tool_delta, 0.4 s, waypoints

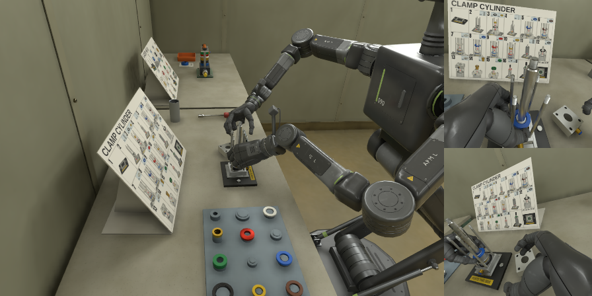R 86 531 977, 7 53 -84, -100 0 -8, 60, tips 15 9 124, 24 84 125, 6 84 125, -10 40 66, -22 39 59. L 67 541 817, -19 75 63, 96 0 28, 23, tips 15 -20 125, 15 -71 126, 6 -43 72, -10 -41 65, -22 -40 58. Base. Camera 614, 1 53 85, 100 -2 0

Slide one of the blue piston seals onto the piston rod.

R500500500t500499500i500499500m500499500r500501499l500500500 L496499505500501500497t500499500i500503500m500500500r500500500l500501499 B500500500
